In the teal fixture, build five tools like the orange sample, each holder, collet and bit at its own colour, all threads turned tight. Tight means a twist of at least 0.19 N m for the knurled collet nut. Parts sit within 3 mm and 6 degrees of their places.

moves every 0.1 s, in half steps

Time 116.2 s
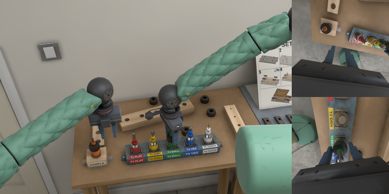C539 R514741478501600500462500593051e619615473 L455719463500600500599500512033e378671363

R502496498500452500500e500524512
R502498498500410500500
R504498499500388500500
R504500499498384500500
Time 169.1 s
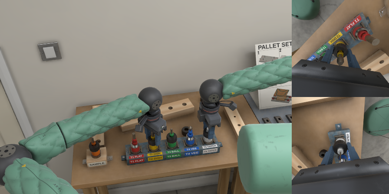C539 R551741482500600500520500402041e672651474 L495742476500600500430500571042e397676397

R500498498500522500500
R500498498500528500500
R500496498500528500500
R500496498500530500500e488498504
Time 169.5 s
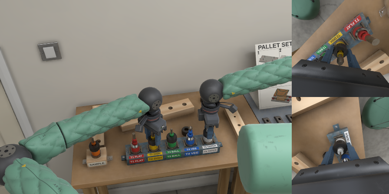C539 R551741483500600500501500400040e672651474 L495742476500600500430500571042e397676397

R500496498500528500500
R500496498500518500500
hold
R500498498500500500500 L500498498500500500500
hold
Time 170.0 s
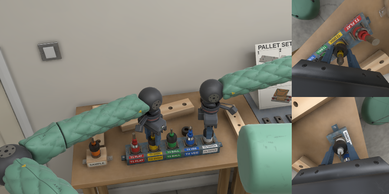C539 R551741483500600500493500400040e672650474 L495742476500600500430500571042e397676397

hold
hold
hold
R500496498500500500517 L500496498500500500516
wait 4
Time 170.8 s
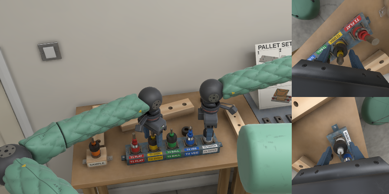C539 R551741483500600500493500400057e672650474 L495742476500600500430500571058e397676397

R499494496
R499482496
R500464498
R500436498
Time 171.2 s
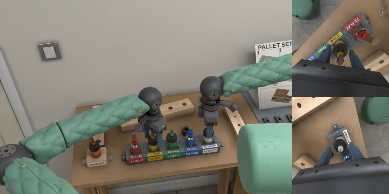C539 R551737483500600500493500400057e673649473 L495742476500600500430500571058e397676397

R500414498500498500500e501466492
R500408502500488500500
R502414510500474500500 L499494496
R503430530500464500500 L500484498
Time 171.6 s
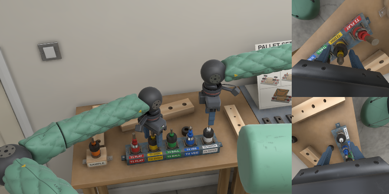C539 R551719484499600500505500400057e675642470 L495741476500600500430500571058e397676397

R504446550500460500500 L500468498
R507466564500460500500e488498504 L500442498
R508482572500460500500e485506509 L500420498500502500500
R508496574502460500500 L502412500500510500500
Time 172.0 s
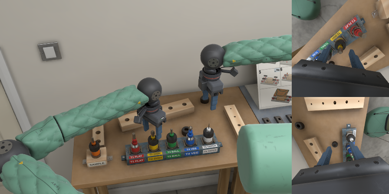C539 R552714498499600499533500406057e675641470 L495729476500600500431500572058e397671396

R508506574502460500500 L507416503500520500500
R506512574502460500500 L518428511500530500500
R507518576500460500500 L530434521500536500500
R508520572500460500500 L542452532500536500500
